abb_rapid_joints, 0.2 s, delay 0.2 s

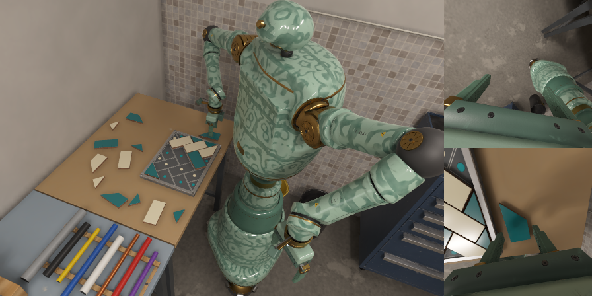R joints 9 80 -75 141 43 -74 137, 128 -310 845, 0 0 -100, -63 -78 0, 59. L joints 1 126 -46 138 92 -37 46, 212 441 997, 0 0 -100, -1 -100 0, 110. Torso joints 407. Base. Camera 599 713 1808, -33 -64 -69, -92 39 8
T_ROB_R: MoveAbsJ [9.3,80.4,-75.3,140.7,42.7,-74.0,136.7], vmax, fine, tool0;
T_ROB_R: g_MoveTo 59.3;
T_ROB_L: MoveAbsJ [1.4,125.5,-46.2,137.6,92.5,-37.2,45.8], vmax, fine, tool0;
T_ROB_L: g_MoveTo 110.0;
Set_torso [407.5];
Set_base [0.0,0.0,0.0];

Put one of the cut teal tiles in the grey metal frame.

T_ROB_R: MoveAbsJ [9.0,78.7,-75.5,138.6,42.0,-73.5,136.2], vmax, fine, tool0;
T_ROB_L: MoveAbsJ [1.4,125.5,-46.2,137.6,92.5,-37.2,45.9], vmax, fine, tool0;
